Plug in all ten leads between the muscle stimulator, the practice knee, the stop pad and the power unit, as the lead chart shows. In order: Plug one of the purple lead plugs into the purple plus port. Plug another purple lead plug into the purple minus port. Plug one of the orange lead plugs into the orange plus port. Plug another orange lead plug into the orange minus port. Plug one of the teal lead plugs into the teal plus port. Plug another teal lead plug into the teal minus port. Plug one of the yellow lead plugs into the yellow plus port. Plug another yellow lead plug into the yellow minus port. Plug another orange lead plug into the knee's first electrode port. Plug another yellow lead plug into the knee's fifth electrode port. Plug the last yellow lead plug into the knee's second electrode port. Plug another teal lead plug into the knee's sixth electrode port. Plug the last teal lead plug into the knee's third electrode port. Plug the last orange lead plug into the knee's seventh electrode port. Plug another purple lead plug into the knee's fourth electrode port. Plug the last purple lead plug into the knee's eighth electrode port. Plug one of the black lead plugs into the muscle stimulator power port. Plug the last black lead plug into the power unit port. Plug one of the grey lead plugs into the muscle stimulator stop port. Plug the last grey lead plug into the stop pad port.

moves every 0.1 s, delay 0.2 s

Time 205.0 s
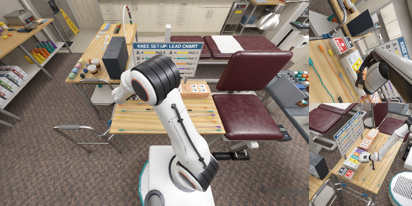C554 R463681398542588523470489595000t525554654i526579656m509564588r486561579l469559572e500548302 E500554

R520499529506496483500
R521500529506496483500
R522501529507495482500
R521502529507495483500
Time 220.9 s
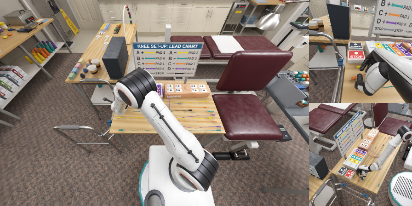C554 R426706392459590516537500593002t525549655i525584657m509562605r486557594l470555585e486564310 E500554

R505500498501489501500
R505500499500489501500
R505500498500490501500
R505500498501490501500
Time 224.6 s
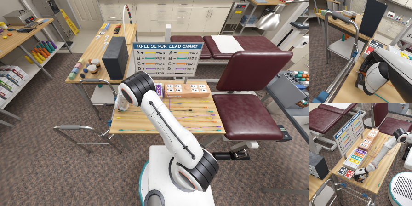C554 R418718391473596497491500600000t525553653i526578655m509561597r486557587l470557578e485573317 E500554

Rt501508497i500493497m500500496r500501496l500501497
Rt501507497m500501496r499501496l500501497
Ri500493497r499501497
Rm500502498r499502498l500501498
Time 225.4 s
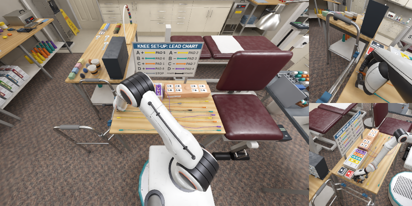C554 R416717391473596498491500600000t525553654i526579656m509563589r486559579l469559572e484573316 E500554

Rt500498500i500502500
Rt500498500i500502500
Rt500498500
Rt500499500i500502500m500499504r500499503l501499502
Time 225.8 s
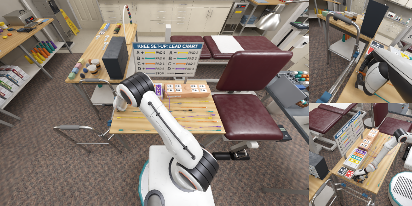C554 R416717391473596498491500600000t524551654i526581656m509563590r486559581l468559573e484573316 E500554

Rm500499508r500499506l501497507
Rm500498510r500499505l501499505
R502499500i499501500m500500509r500499508l500499503
R507499501m500501507l501500502
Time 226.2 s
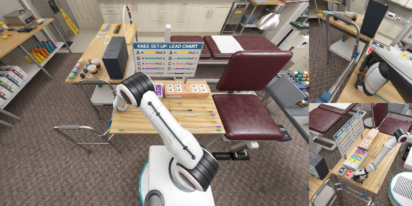C554 R416717391473596498491500600002t524549654i526583656m509561594r486558583l469557576e484573316 E500554

R511500501m500500503r500500506l500500502
R508501501m499501503l501500502
R503503500l500500502
Rr500500501l500500502
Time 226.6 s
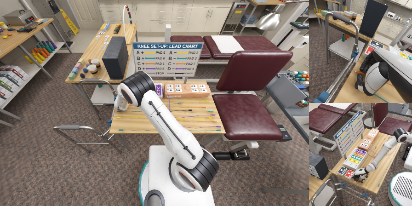C554 R418717391473596498491500600002t524549654i525584657m509561603r486557591l469557580e485572317 E500554

Rt500500501l500500502
Rm500500501l501500502
hold
Rl501499501
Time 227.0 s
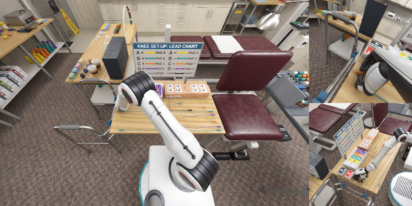C554 R419718392472596498491500600002t525549654i525584656m509562605r486557593l469557583e485572317 E500554

Ri500499501
Rl500499501
Rt500500502
R501502499
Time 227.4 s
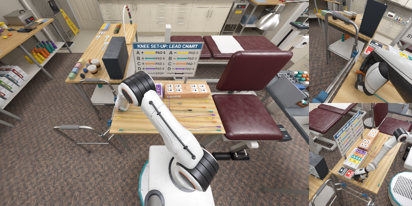C554 R419718392472596498491500600002t525549654i525584656m509561605r486557594l470556584e485572317 E500554

Ri500499500
Rt500504500i501494500
hold
hold
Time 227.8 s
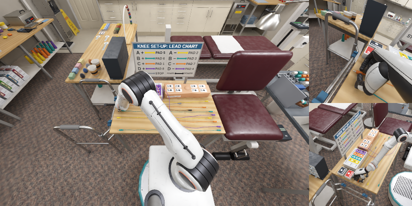C554 R419717392472596498491500600001t525550655i526584657m509561605r486557594l470555585e485572317 E500554

Rt500500499i500499499
Rt500502499i500497498m500500496r500501497l501501497
Rt500502498r500500496l501501496
Rt500503499m500500495r500500496
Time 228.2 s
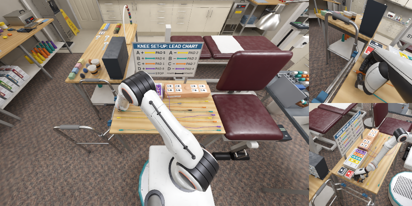C554 R419718392472596498491500600000t525551654i526580657m509561605r486557594l470555585e485572317 E500554

Rm500500495r500500496l501501496
Rr500500496
Rm500500496r500500496l500501497
Rm500500496r500501496l500500497
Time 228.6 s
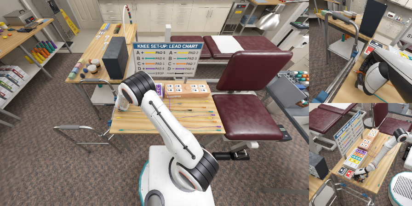C554 R419718392472596498491500600000t525552654i526580656m509562599r486557588l470557579e485573317 E500554

R501497499t500508497i501492496m500501496l500501497
R501490499t501515494i502486493r499502498
R501482500t502516493i503485492m500501497r499502498l500501498
R502477499501500499500t501511495i502490495m500501497r499501497l500501497
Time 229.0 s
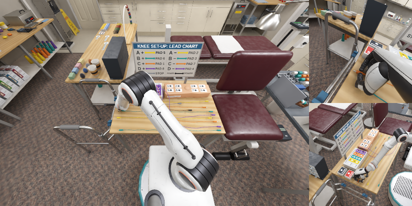C554 R419717392473596498491500600000t525552654i526579656m509562594r486558584l470558576e486572317 E500554

R504476500501500497500t500507497i501493497m500501496r500501497
R504477500501499495500t501508496i502492496r500501497l500501498
R504479501501498494500t501510495i502490494r500502498
R505481501502498493500t502512494i503488493
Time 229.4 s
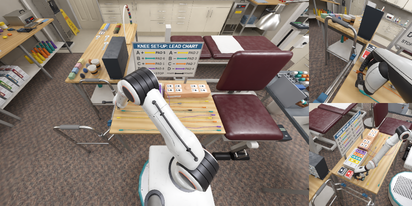C554 R420708392475597499491499600000t525553654i526579656m509564590r486559581l469559573e488566314 E500554

R507480501503498491500t502514493i503486492
R509479501504498488500t502516492i503485492
R512476503505497486500t502518490i502483490
R517476505505497484500i500484490
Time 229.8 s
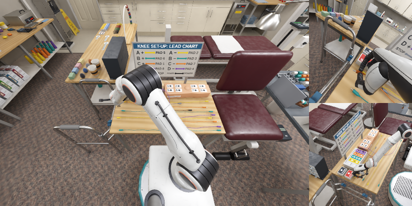C554 R423699393487599502488496599000t525553654i529578656m509564589r486561579l469560572e490562311 E500554

R521476507505497482500t503520490i501482490
R523479508505497481500
R525482509506496481500
R526486509506496482500
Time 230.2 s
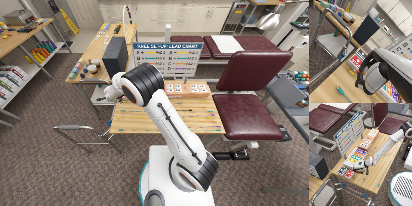C554 R431689397510599510483492598000t525553654i527578656m509564589r486561579l469560572e491557307 E500554

R527489510506497482500
R528490511506497481500
R529492510506497482500
R529494510507497482500
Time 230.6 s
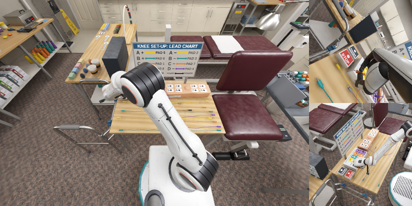C554 R444683402535592519475490596000t525554654i526578656m509564589r486561579l469560572e491556306 E500554

R529496511507496482500
R529497511506496482500
R529497511506497482500
R529498510507497482500
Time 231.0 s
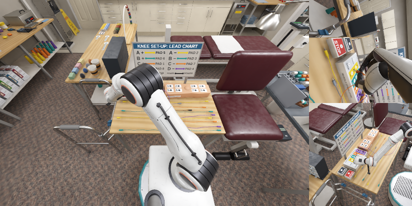C554 R457680407557577529466489593000t525554654i526578656m509564589r486561579l469560572e490558307 E500554

R530500510507497482500
R530501510507497482500
R530503511506496481500
R530503511506496482500
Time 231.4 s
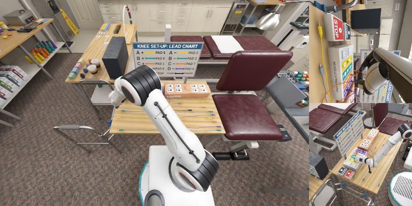C554 R469679412571560537460490591000t525554654i526578656m509564589r486561579l469560572e489562310 E500554

R531505511506497483500
R534508512506497482500
R533512512505497485500
R529515511504498491500
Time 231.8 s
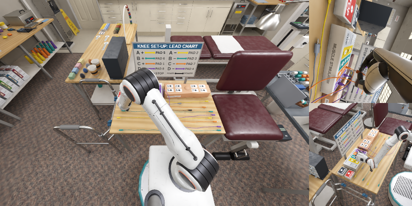C554 R485680418582532546453495588000t525554654i526578656m509564589r486561579l469560572e488568316 E500554

R522515509502499495500t502517491i503484491
R515512506t502515492i503486492
R508507503t502516491i503485491
Rt501512494i502489494m500501499r499501499l500500499
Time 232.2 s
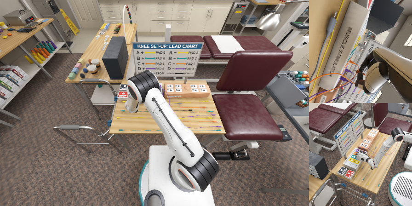C554 R495685423585520550450498587000t525554654i526578656m509564589r486561579l469560572e489576323 E500554

R501499499t501508496i502492496
hold
Rl501500500
R501502499501500502500m500500501l501500501
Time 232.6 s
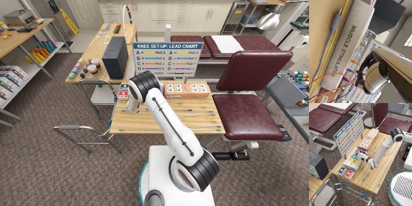C554 R497687424585520550450498586000t525553654i526579657m509565588r485561579l468560571e490578325 E500554

R501507497501500505500
R501510496501500505500
R500508497501500504500
R500507498501500503500
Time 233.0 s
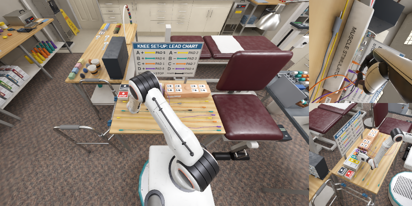C554 R497689423584523550450495586000t525553654i527579657m509565589r485561579l468560572e490579325 E500554

R501507499500500502500
R501507499
R501506499
R501505498
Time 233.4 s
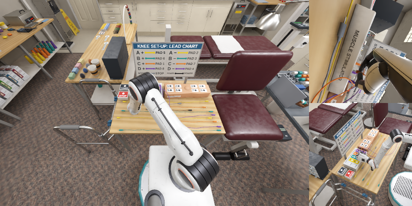C554 R497693423583526550450492586000t525553654i527579657m509565589r485561579l468560572e489581326 E500554

Rt502511495i501490494
Rt504513494i502488493
Rt504515493i502486492
Rt505517492i503483491
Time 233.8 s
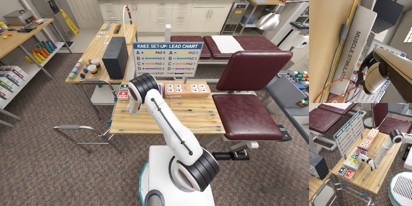C554 R496694423583526550450492586000t523553654i526579657m509565589r485561579l468560572e489582327 E500554

R502500499t505519490i504481489
R502497499
R501494500
R500492500t504515493i503486492m500500499
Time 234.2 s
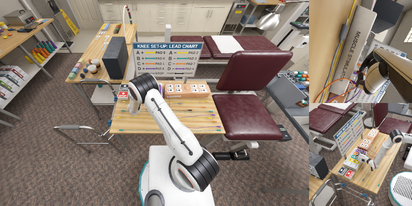C554 R496694423583526550450492586000t523553654i526579657m509565589r485561579l468560572e489582326 E500554

R500493499t503510495i502490494m500500498r500501499l500500499
Rt502508496i501492495m500500499
Rl501500500
hold
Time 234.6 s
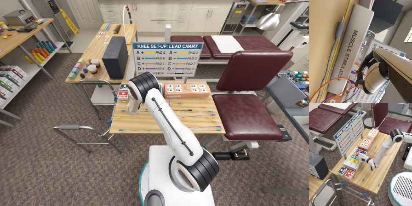C554 R496692423583526550450492586000t525553654i527578657m509565588r485562579l468560571e489580326 E500554

hold
R501500499m500500501r500499501
R501502498
R502504497
R501504498
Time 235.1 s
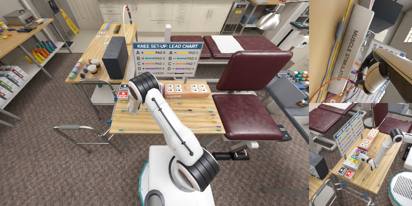C554 R496692423583526550450492586000t525553654i526578657m509565588r485562579l469560571e489580326 E500554

R501504499
R501504499
hold
R501502498t502511495i502490495
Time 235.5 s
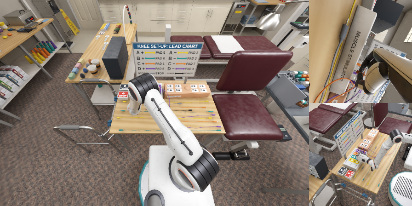C554 R496694422583526550450492586000t525553654i526579657m509565589r485561579l469560572e489581326 E500554

Rt502513494i502488494
Rt503515493i503486492
Rt503517491i503483490
Rt504518490i504482489
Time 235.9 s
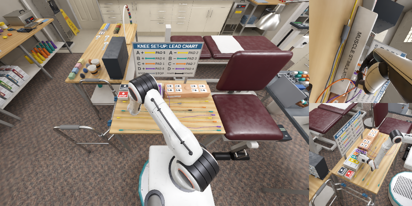C554 R496695422583526550450492586000t525554654i526579657m509565589r485561579l469560572e488582326 E500554

Rt503518490i501479487
Ri495478485
Ri503479487
Rt505517491i504482489
